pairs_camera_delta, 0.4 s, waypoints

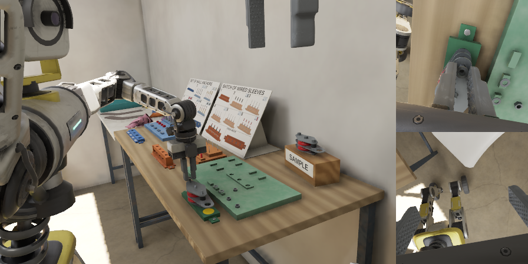R 88 -108 346, 9 96 27, 18 25 -95, 110. L -27 138 966, 8 96 28, 91 -18 37, 15. Base. Camera 1308, -9 -96 -27

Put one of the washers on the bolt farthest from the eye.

R: position x=+0 y=+0 z=+0 | L: position x=+0 y=+3 z=+0 rotation rx=+0.1 ry=+0.0 rz=-0.1 grip=-15 | base forward=+0 left=+0 turn_left=+0.0
